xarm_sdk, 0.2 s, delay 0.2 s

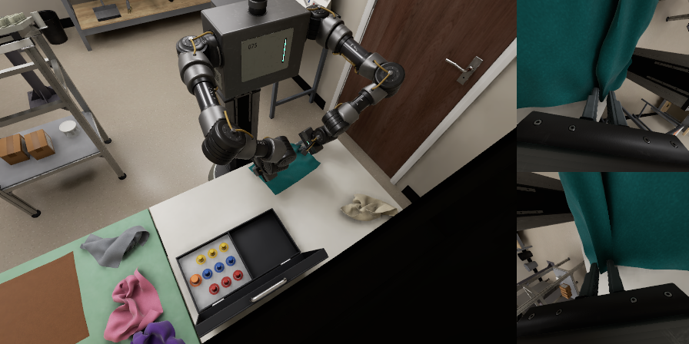R 356 -151 862, -49 -7 -87, 85 14 -50, 16. L 330 98 861, -49 -9 -87, -85 -15 50, 16. Base. Camera 896 -499 1835, -46 30 -84, 49 87 5
right.set_servo_cartesian([356.0, -151.4, 862.2, -150.0, -0.4, 99.0])
right.set_gripper_position(124)
left.set_servo_cartesian([330.3, 97.6, 861.1, 150.2, -0.1, -79.8])
left.set_gripper_position(125)
base.move(0.0, 0.0, 0.0)

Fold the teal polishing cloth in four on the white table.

right.set_servo_cartesian([359.7, -150.9, 877.1, -152.8, 0.2, 99.0])
right.set_gripper_position(147)
left.set_servo_cartesian([332.5, 98.3, 875.9, 152.7, -0.2, -79.8])
left.set_gripper_position(148)
